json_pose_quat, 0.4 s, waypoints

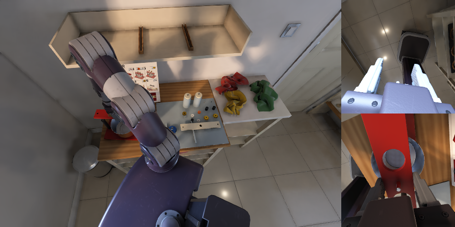R 410 -334 211, 0 0 -100, 37 -93 0, 58. L 261 249 293, 0 0 -100, 0 -100 0, 60. Base. Head -67 58. Camera -30 -64 894, 21 -49 -85, -92 -40 0
{"right": {"position": [0.410, -0.334, 0.211], "rotation": [0.000, -0.982, -0.187, 0.002], "gripper": 0.058}, "left": {"position": [0.261, 0.249, 0.293], "rotation": [0.000, 1.000, 0.000, -0.001], "gripper": 0.060}, "base": [0.000, 0.000, 0.000], "head": [-1.161, 1.013]}

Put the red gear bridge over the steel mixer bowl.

{"right": {"position": [0.411, -0.335, 0.205], "gripper": 0.048}, "head": [-1.159, 1.012]}
